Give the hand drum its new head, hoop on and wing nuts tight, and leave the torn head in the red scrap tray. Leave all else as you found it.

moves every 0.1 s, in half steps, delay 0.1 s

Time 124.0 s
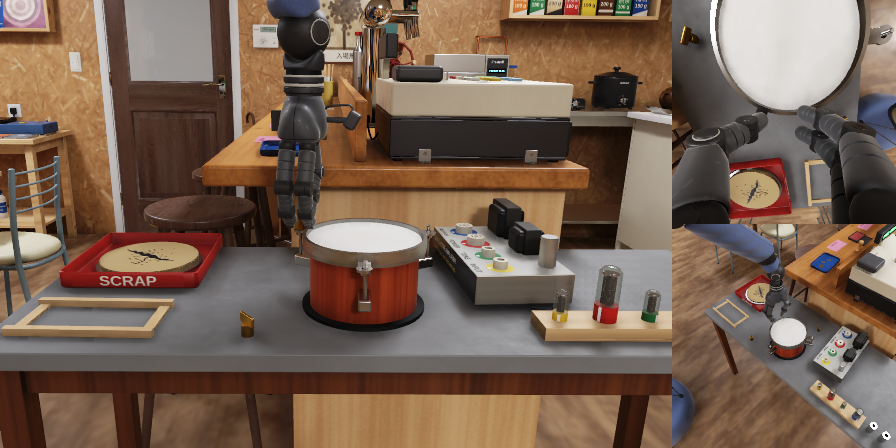C516 R484557464500600500480500402035t500469677i515526678m485526678e490393381

R453498514t500505499
R467498537e487520539
R490498547
R514496545
R535496533t500497501
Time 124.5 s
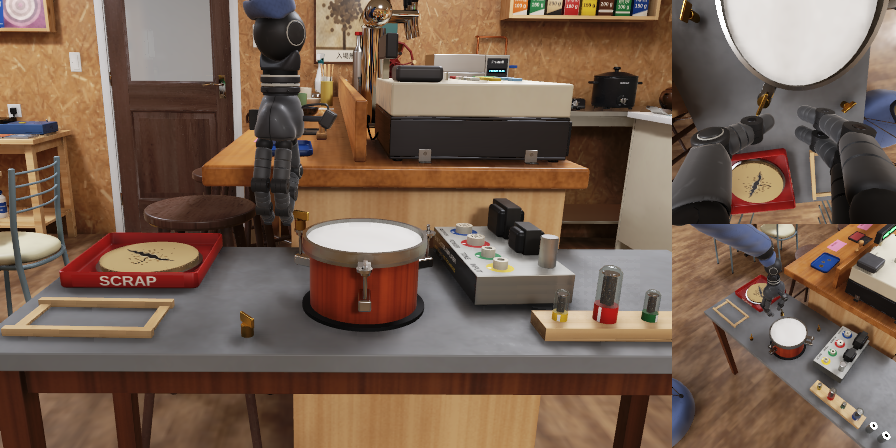C516 R480557473500600500480500402028t500476675i515526678m485526678e487396388

R545496506t500496502
R545498484t500495502
R528498478t500496501
R513498483t500498500
R503496490
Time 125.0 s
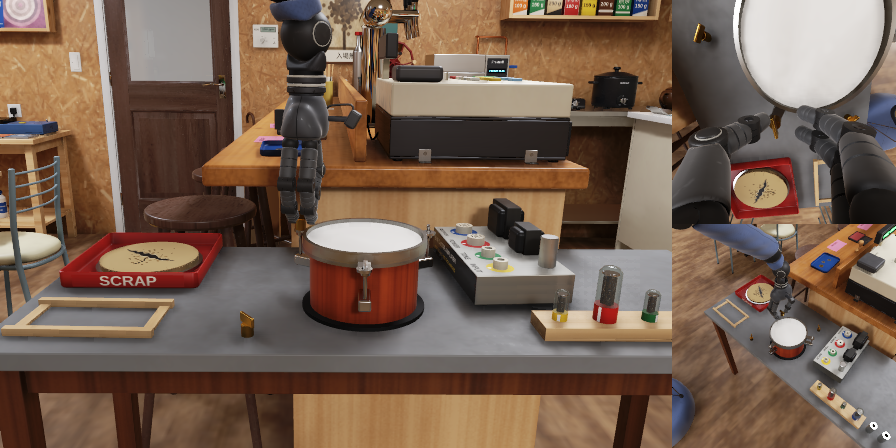C516 R488557473500600500480500402035t500469677i515526678m485526678e489396386

Rt500502500
Rt500503499
Rt500504499
Rt500504499
Rt500504499
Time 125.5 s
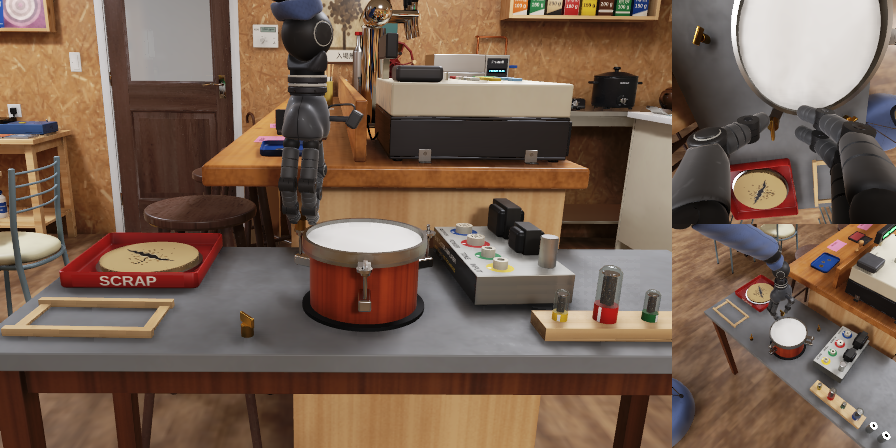C516 R489557472500600500480500402034t500470677i515526678m485526678e489396385

R496498502500496500500t500502499i500495500m500495500
R491502511500490500500
R485504517500484500500i500495500m500495500
R486502519500482500500t500499500i500495500m500495500
R489500515502486500500i500495500m500495500
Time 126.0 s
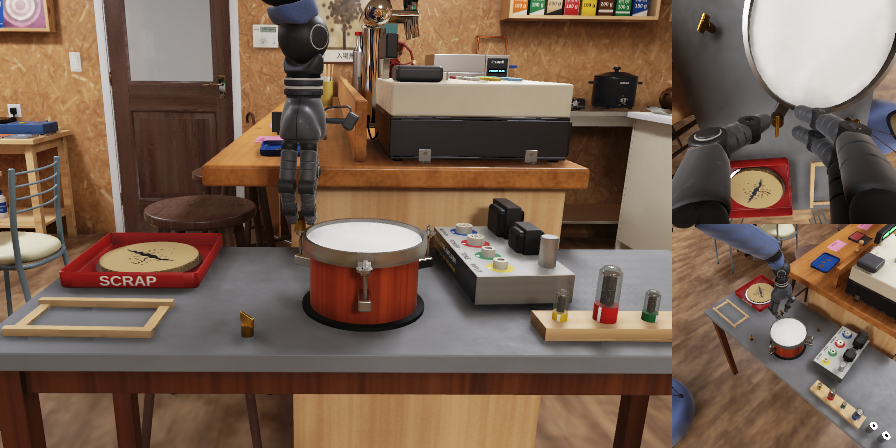C516 R486558477500600500492500400026t500471676i515520678m485520678e487398389

Ri500495500m500495500
R498496498500498500500i500495500m500494500
Ri500495500m500495500
Ri500495500m500494500
Ri500495500m500494500
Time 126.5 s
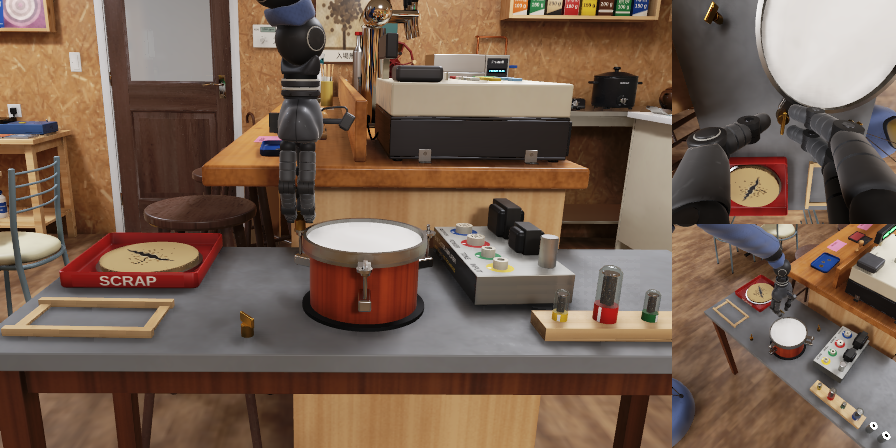C516 R486558477500600500493500400019t500471676i515513678m485512678e486398390

Ri500495500m500494500
Rt500502500i500498499m500498499
Rt500510497i500493496m500494496
Rt500520493i500486493m500487493
Rt500526489i500479490m500480490
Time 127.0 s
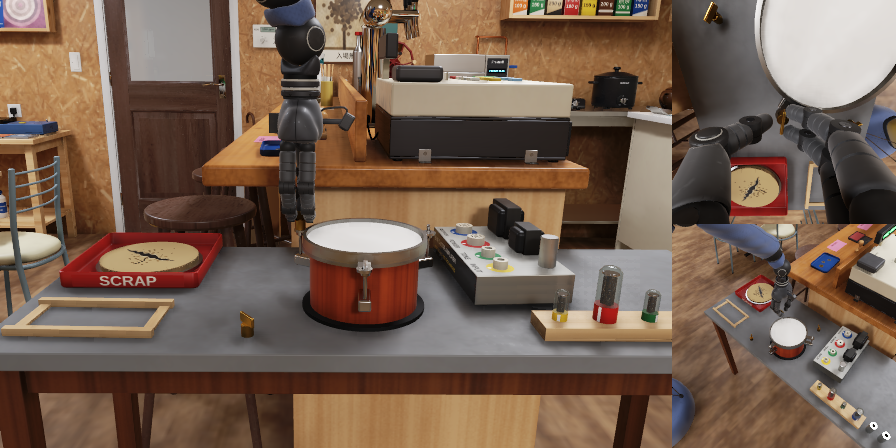C516 R486559477500600499493499400006t500480674i515510677m485508677e486398390

R500492500502500500500t500519492
Rt500516493i500479491m500480491
hold
Rt500517493
Ri500480490
R498494502t500517492
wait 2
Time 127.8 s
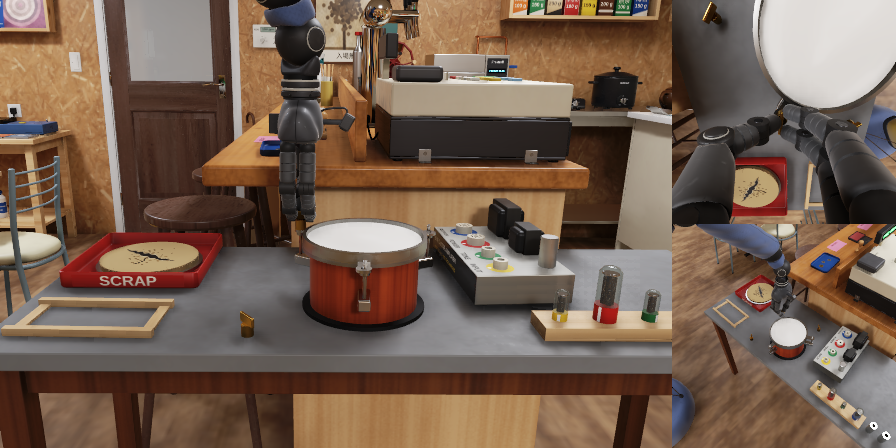C516 R486559477500600500493500400000t500485673i515507677m485505677e486398390

R500494502502542500500
R500494502502584500500
R500494500502600500500e543546488
R502494500500602500500
R500494498500602500500
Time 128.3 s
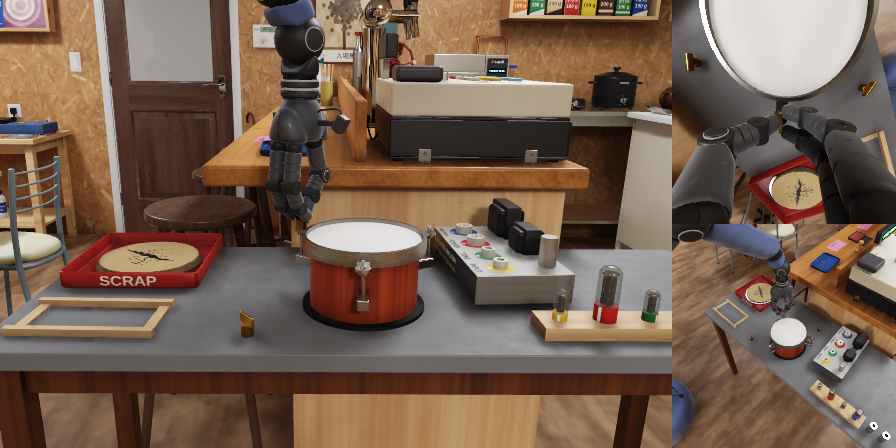C516 R486559477500600500431500427000t500485673i515506677m485506678e495405386

R502494498500602500500i500483491m500479489
R502494496500604500500e534548493
R502494496500602500500
R502494496500602498500
R503494494500602498500
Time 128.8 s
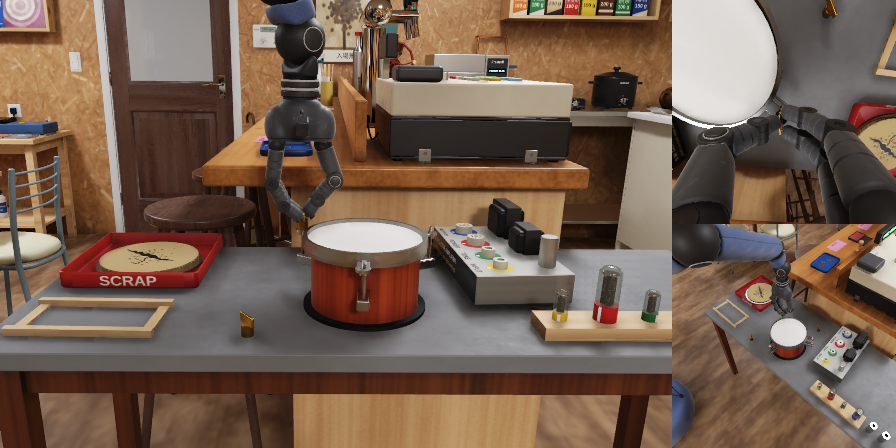C516 R485559478500600501403500524000t500484673i515505677m485507678e505416382

R503494494498602500500
R503494494498594500500i500485492m500477488e518540500
R503494494500560498500
R501494492500522498500t500518491i500487493m500474486
hold
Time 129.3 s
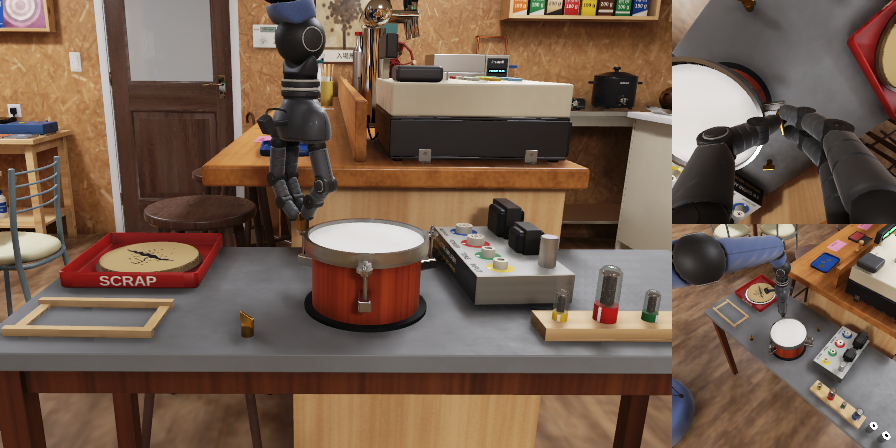C516 R486559478500600501429499570000t500484673i515503676m485509678e509423380

hold
Rt500514493i500491495m500480490
Rt500505498i500497498m500493497
Rt500499500i500501500m500501500
Rt500498500i500502500m500502500
Rt500497500i500503500m500502500
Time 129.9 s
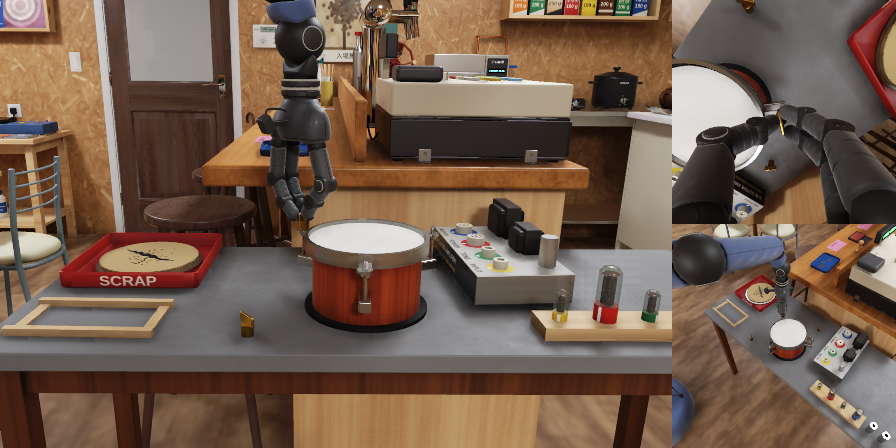C516 R486558477500600501429500570003t500483673i515504676m485512679e509422380

Rt500496500i500504499m500503499
Rt500488502i500519501m500516499
Ri500519501m500518498
Rt500493503i500516502m500511500
Rt500499501m500503500
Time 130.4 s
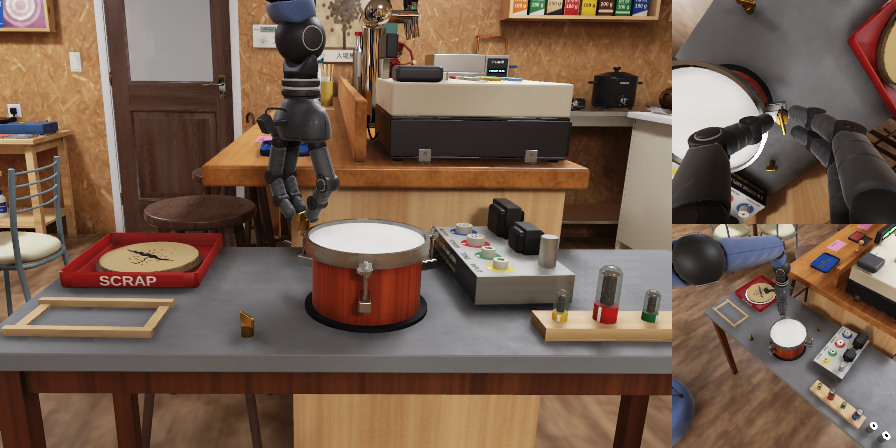C516 R486558477500600500429500571030t500472675i515521677m485527678e509423380

Rt500502501
Rm500498500
R500492498t500501500
R500476498
R498460496
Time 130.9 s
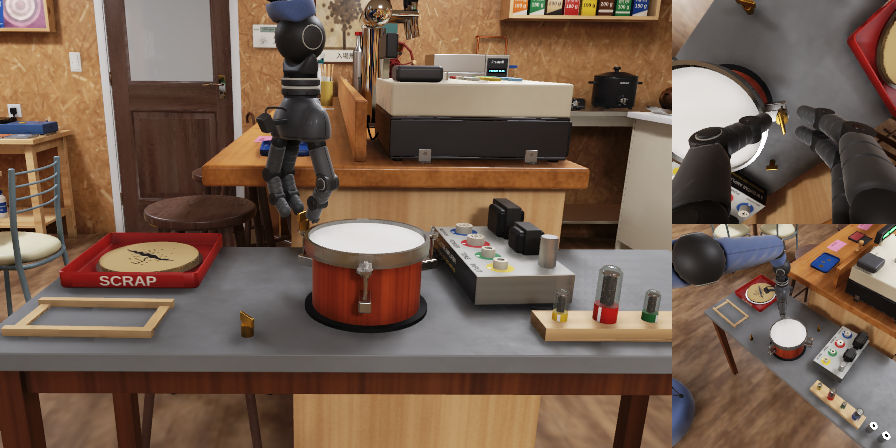C516 R486557477500600500429500571031t500473676i515526678m485526678e509422379

R495460490500490500500
R492468481500478500500
R487480461500470500500
R479488444500464500500
R479492438500464500500
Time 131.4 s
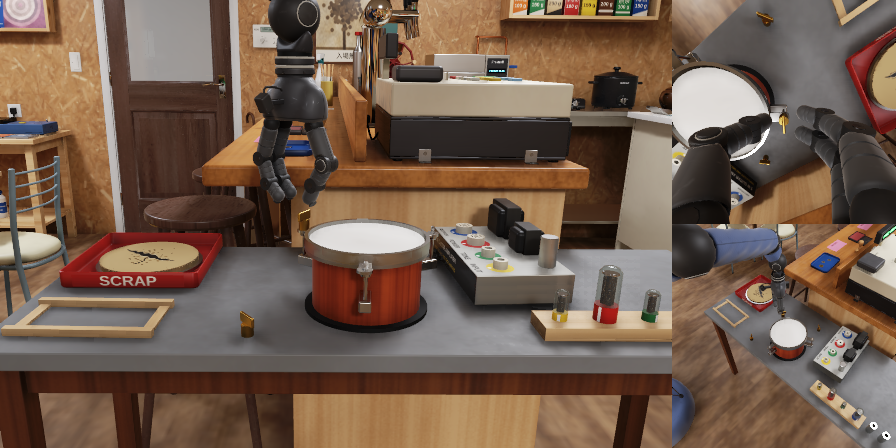C516 R482550468501600501414500551031t500473676i515526678m485526678e508413373

R477496440500464500500
R477498440498464500500
R479498442498464500500
R479498442500464502500
R479498442500464502500
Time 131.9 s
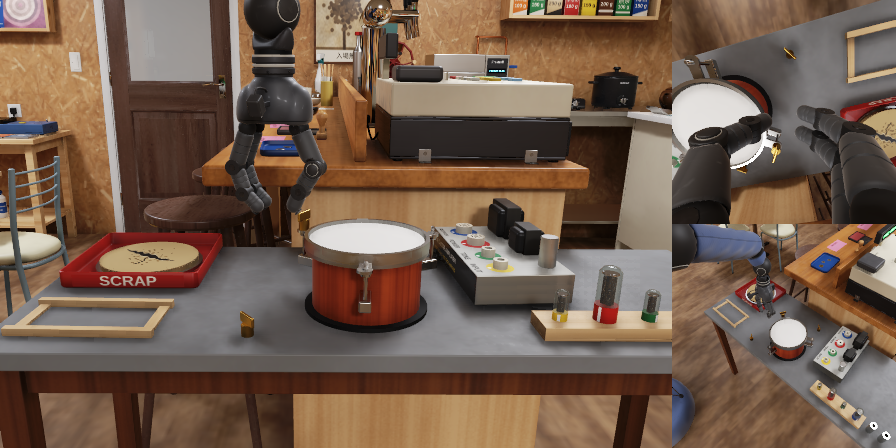C516 R477550454500600501402500522031t500473676i515526678m485526678e507404364

R479500446498464500500
R482504449498464500500
R482512455500464500500
R484516459500466500500
R487520463500464500500e496494502
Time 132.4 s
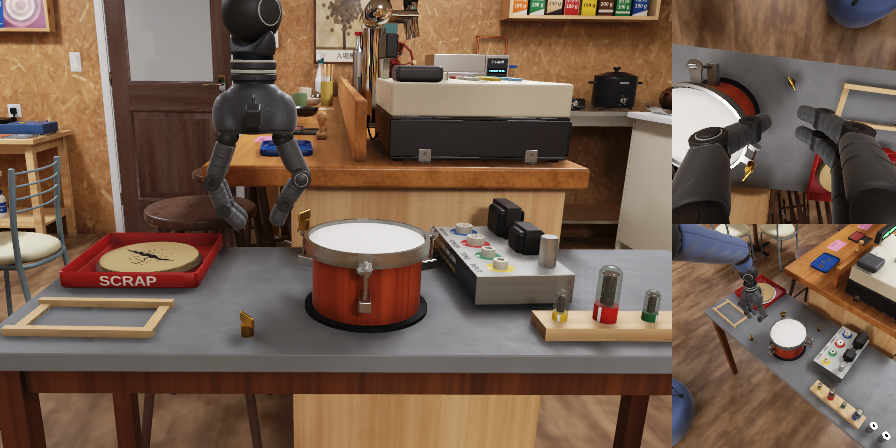C516 R472554440500600500401500484031t500473676i515526678m485526678e506399360

R489524467500464500500
R490530473500464500500
R492538477500464500500
R494542482500464500500
R497544488500466500500
